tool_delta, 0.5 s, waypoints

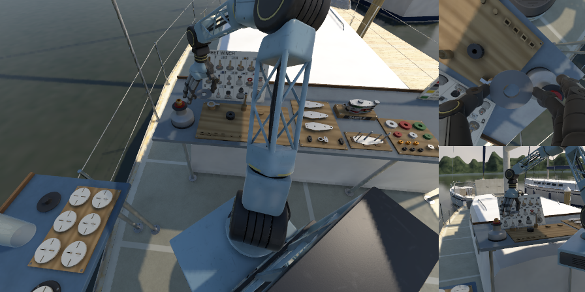R -85 582 808, -1 100 0, -87 -1 -49, 81, tips 0 -54 176, 30 95 176, 0 50 178, -30 95 176. Base. Camera 770, 0 79 61, 100 0 0

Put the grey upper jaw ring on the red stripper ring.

R451609506500500500485t500508500i500500500m500487498r500500500 B500500500
